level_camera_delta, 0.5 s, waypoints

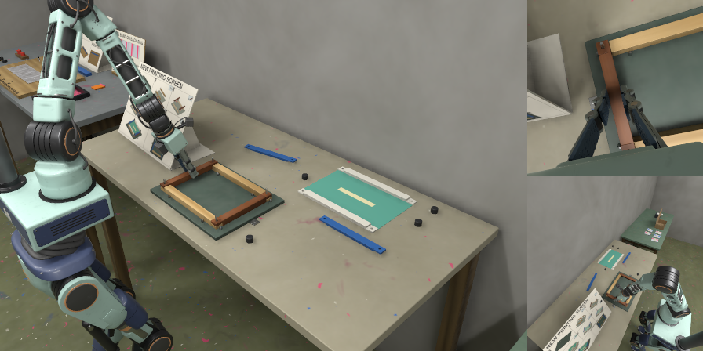R -280 835 1414, 28 93 26, 67 0 -74, 23. Base. Camera 879, -2 52 85, 100 4 0

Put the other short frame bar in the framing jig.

R500506500500500500478 B500500500
